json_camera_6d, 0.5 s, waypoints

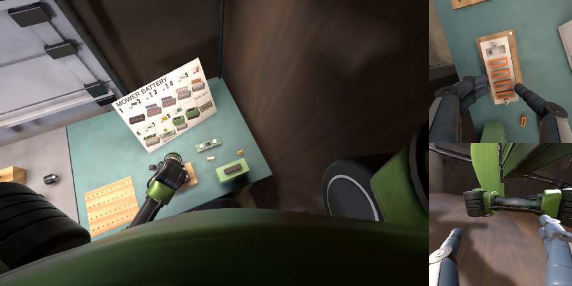R 229 248 459, 3 -25 -97, 9 97 -24, 126, tips 0 -75 146, 12 74 147, -12 74 147. L -169 131 824, -14 43 89, -8 -90 42, 45, tips 0 32 146, 12 -31 147, -12 -30 147. Base. Head -7 68. Camera 1794, 0 -37 -93
{"right": {"position": [0.229, 0.248, 0.459], "rotation": [-0.995, 0.082, -0.057, 0.094, 0.965, -0.245], "gripper": 0.126, "thumb": [0.000, -0.075, 0.146], "index": [0.012, 0.074, 0.147], "middle": [-0.012, 0.074, 0.147]}, "left": {"position": [-0.169, 0.131, 0.824], "rotation": [-0.987, 0.016, -0.160, -0.082, -0.905, 0.417], "gripper": 0.045, "thumb": [0.000, 0.032, 0.146], "index": [0.012, -0.031, 0.147], "middle": [-0.012, -0.030, 0.147]}, "base": [0.000, 0.000, 0.000], "head": [-0.120, 1.191]}

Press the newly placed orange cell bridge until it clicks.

{"right": {"position": [0.229, 0.249, 0.459], "rotation": [-0.995, 0.082, -0.057, 0.094, 0.965, -0.244], "gripper": 0.126, "thumb": [0.000, -0.075, 0.146], "index": [0.012, 0.074, 0.147], "middle": [-0.012, 0.074, 0.147]}, "left": {"position": [-0.165, 0.158, 0.813], "rotation": [-0.997, 0.074, -0.026, -0.078, -0.926, 0.370], "gripper": 0.045, "thumb": [0.000, 0.033, 0.146], "index": [0.012, -0.030, 0.147], "middle": [-0.012, -0.030, 0.147]}, "base": [0.000, 0.000, 0.000], "head": [-0.121, 1.189]}
